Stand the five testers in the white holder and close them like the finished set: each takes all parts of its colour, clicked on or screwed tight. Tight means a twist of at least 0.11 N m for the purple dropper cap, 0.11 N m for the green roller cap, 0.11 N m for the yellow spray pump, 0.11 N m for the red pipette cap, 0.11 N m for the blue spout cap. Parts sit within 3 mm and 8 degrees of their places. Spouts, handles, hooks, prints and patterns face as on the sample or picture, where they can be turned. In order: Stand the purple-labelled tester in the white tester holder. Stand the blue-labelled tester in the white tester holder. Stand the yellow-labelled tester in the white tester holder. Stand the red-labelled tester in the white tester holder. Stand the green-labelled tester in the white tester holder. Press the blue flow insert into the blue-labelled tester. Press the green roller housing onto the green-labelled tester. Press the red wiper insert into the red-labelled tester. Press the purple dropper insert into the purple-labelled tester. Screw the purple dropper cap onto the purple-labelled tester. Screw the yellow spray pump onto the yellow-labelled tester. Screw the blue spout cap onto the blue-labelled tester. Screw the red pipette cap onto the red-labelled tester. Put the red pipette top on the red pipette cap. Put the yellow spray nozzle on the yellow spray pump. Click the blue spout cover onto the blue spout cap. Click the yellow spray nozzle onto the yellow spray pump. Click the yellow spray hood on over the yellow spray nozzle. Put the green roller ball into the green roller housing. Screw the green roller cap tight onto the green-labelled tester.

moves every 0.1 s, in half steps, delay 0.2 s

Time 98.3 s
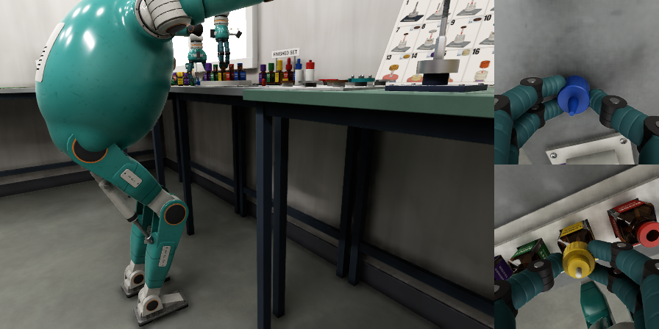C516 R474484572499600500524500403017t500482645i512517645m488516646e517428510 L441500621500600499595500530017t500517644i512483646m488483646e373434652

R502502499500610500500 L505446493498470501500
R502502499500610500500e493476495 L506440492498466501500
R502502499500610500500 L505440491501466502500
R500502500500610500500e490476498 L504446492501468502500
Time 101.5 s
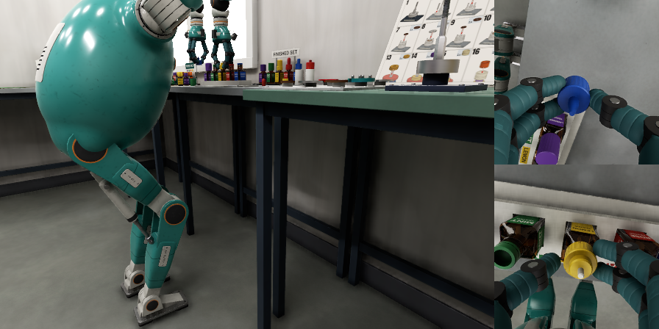C516 R474485572500600500574500432029t500476646i512523646m488522647e502400507 L444477618500600499565501576017t500517644i512483646m488483646e376426650

R502500499501420502500i500499500e517520496 L500500500500436500500e497492497
R502500499501400502500 L500500500500422500500
R502498499500396500500 L500500500500418500500
R502498499500396500500e518526500 L500500500500416500500
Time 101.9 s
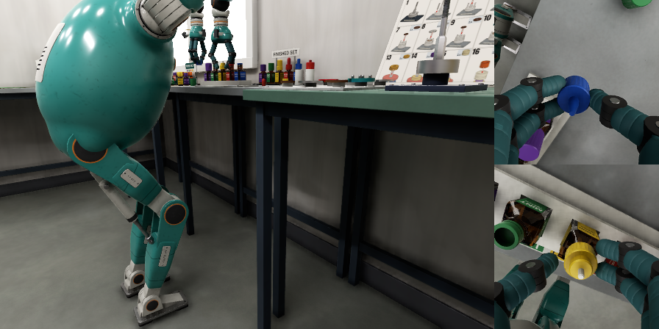C516 R474485572499600500594501467032t500475646i512525647m488524647e504402507 L444477618500600499538501593017t500517644i512483646m488483646e376425650

R502500499500394500500 L500500500500420500500
R502500499500394500500 L500500500500448500500
R502500499500396500500e516524500
R502500499500396500500
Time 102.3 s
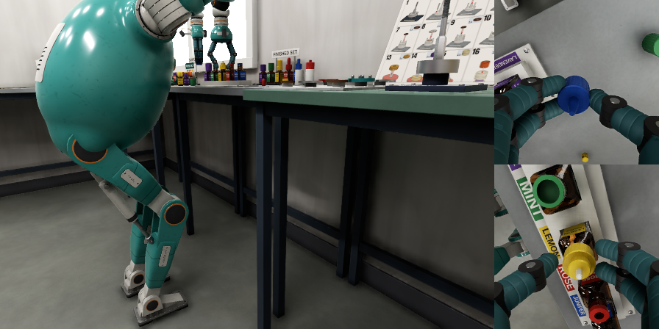C516 R474485572499600500590501544032t500475646i512524647m488524647e508408507 L444477618500600500480500598017t500517644i512483646m488483646e376424650

R502500499500394500500
R503500500500394500500e513522500
R503500500500396500500 Lt500470484i500527487m500530485
R503500500500396500500
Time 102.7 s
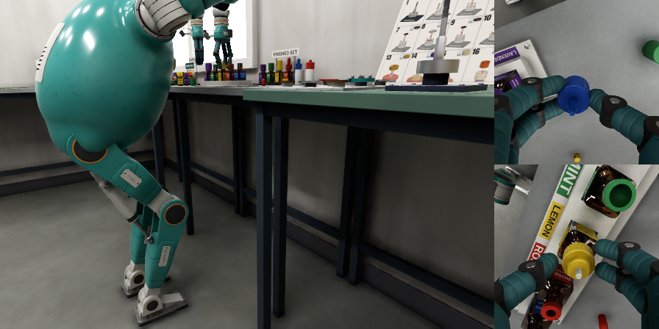C516 R475485571499600500532500595032t500475646i512524647m488524647e512414507 L444477618500600500477500597017t500517644i512483646m488483646e376424649

R503500500500396500500e508522504
R501500502500394500500
R501500502500394500500
R501498502500396500500e507518502
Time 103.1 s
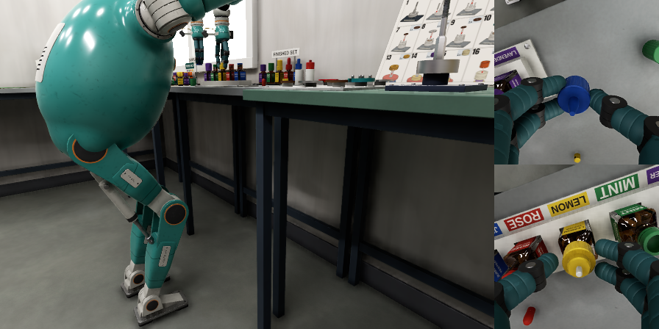C516 R475485571499600500455500589032t500475646i512524647m488524647e514419507 L444477618500600499477500597017t500517644i512483646m488483646e376424650

R501500502500396500500
R501500502500394500500
R500500503500394500500t500503500i500497500m500497500e504518507
R500500503500396500500t500505500i500495500m500495500
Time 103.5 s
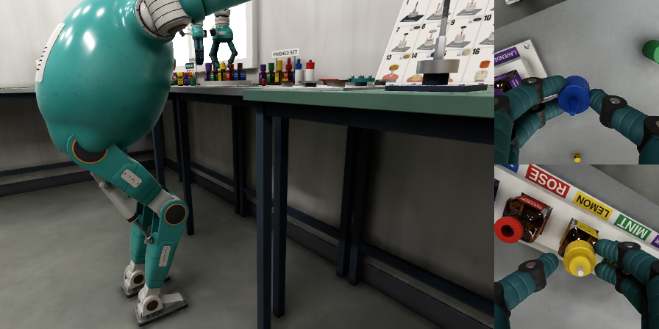C516 R475484572499600500405499531032t500475646i512524647m488524647e516424508 L444477618500600499477500597017t500517644i512483646m488483646e376425650

R498500501500400500500t500505500i500495500
R500500500500434500500t500505500i500495500m500495500
Rt500505500i500495500m500495500
R500500500500496500500t500500499i500499500m500495500
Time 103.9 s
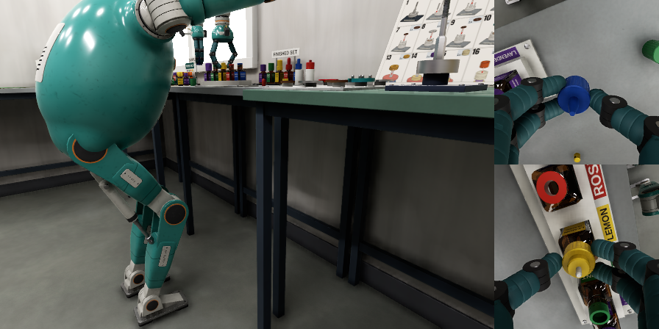C516 R475484572499600500409499459023t500479646i512520647m488520647e517429509 L444477618500600500477500597017t500517644i512483646m488483646e376424650

R500500500500504500500t500512496i500491497m500491497
R500502500500538500500t500525488i500480492m500482492e497488497
R502502499500578500500t500532483i500476489m500478489
R500500497500598500500t500530484m500478490e495478494
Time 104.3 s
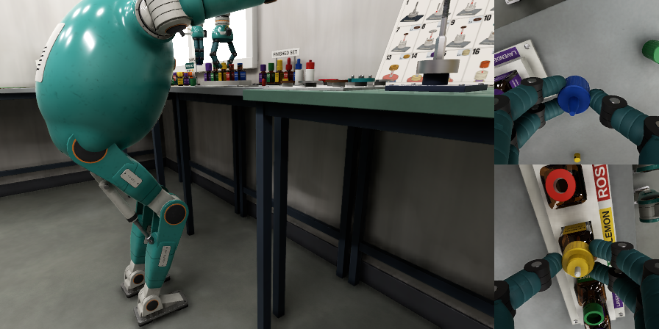C516 R475484572499600500409499459020t500481645i512518647m488517647e517430509 L444477618500600500477500597017t500517644i512483646m488483646e376424650

R500500497500602500500i500475489m500477490
R500500497500602500500
R499500498500600500500e492476496
R499500498500600500500
